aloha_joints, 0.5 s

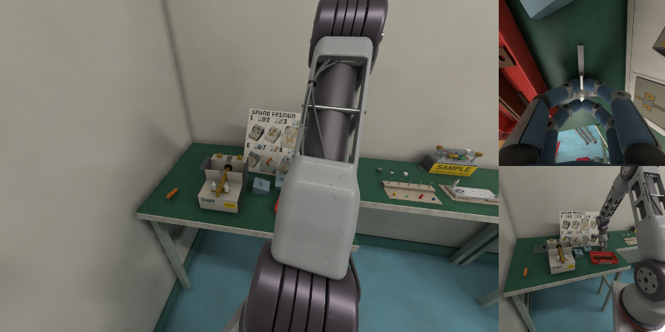R joints 68 42 108 -22 35 31, 429 -509 821, -22 -4 -98, 17 -99 0, 0, tips 18 -8 147, 18 8 147, -18 6 147, -18 -7 147. Torso joints 403. Base. Head -50 37. Camera 270 123 1388, 51 -62 -60, -77 -64 0
[1.193, 0.731, 1.884, -0.387, 0.605, 0.535, 0.00, 0.018, -0.008, 0.147, 0.018, 0.008, 0.147, -0.018, 0.006, 0.147, -0.018, -0.007, 0.147, 0.403, 0.000, 0.000, 0.000, -0.881, 0.642]

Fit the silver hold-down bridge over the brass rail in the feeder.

[1.189, 0.707, 1.888, -0.375, 0.627, 0.533, 0.00, 0.018, 0.009, 0.138, 0.018, -0.016, 0.133, -0.018, -0.017, 0.133, -0.018, 0.016, 0.133, 0.403, 0.000, 0.000, 0.000, -0.880, 0.642]
